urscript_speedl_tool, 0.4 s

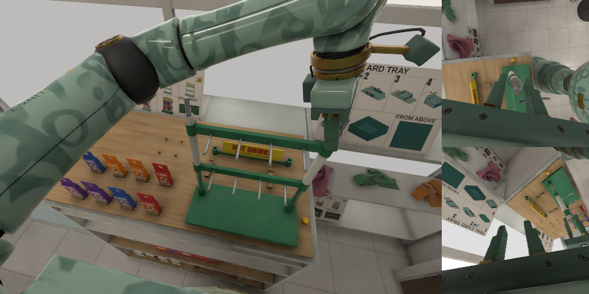R 480 99 238, -25 91 34, -70 7 -71, 30. L 200 260 243, 29 94 -17, -51 0 -86, 31. Base. Head 12 50. Camera 612, 0 77 64, 100 0 0

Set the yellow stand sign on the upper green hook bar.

speedl(in_tool([0.000, 0.000, 0.000, 0.00, 0.00, 0.00]), a=5) # right
rq_move(186) # right
speedl(in_tool([-0.014, -0.012, -0.113, 0.02, 0.02, -0.04]), a=5) # left
rq_move(196) # left
set_base([0.000, 0.000, 0.000])
set_head([0.00, 0.00])
